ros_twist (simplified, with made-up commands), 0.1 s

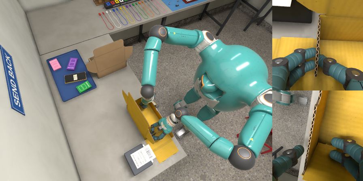R 482 -137 53, -22 -11 -97, 94 25 -24, 43, tips 0 -31 145, 12 30 147, -12 28 146. L 568 53 25, 65 -2 -76, -1 -100 1, 0, tips 0 5 143, 12 -9 146, -12 -9 145. Base. Camera 794 163 956, -28 -40 -88, -87 50 5

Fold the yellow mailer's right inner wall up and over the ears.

right_twist: {linear: {x: -0.010, y: -0.015, z: -0.001}, angular: {x: -0.02, y: -0.13, z: 0.34}}
right_gripper: {position: 0.055}
right_thumb: {thumb_x: 0.000, thumb_y: -0.010, thumb_z: 0.002}
right_index: {index_x: 0.000, index_y: 0.009, index_z: 0.002}
right_middle: {middle_x: 0.000, middle_y: 0.025, middle_z: -0.003}
left_twist: {linear: {x: 0.000, y: 0.000, z: 0.000}, angular: {x: 0.00, y: 0.00, z: 0.00}}
left_gripper: {position: 0.000}
left_thumb: {thumb_x: 0.000, thumb_y: 0.000, thumb_z: 0.000}
left_index: {index_x: 0.000, index_y: 0.000, index_z: 0.000}
left_middle: {middle_x: 0.000, middle_y: 0.000, middle_z: 0.000}
cmd_vel: {linear: {x: 0.000, y: 0.000}, angular: {z: 0.00}}
